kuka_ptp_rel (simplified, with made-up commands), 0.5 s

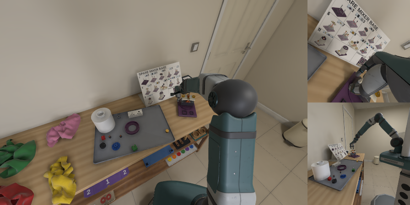R joints -13 32 96 14 -5, 673 153 185, 4 -5 -100, 95 30 3, 13, tips 15 27 124, 15 67 125, 7 44 75. Torso joints 686. Base. Camera 20 190 780, 69 15 -71, 21 -98 0

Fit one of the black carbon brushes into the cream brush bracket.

PTP_REL {A1 -10.18, A2 -2.81, A3 10.02, A4 -7.38, A5 -3.46}
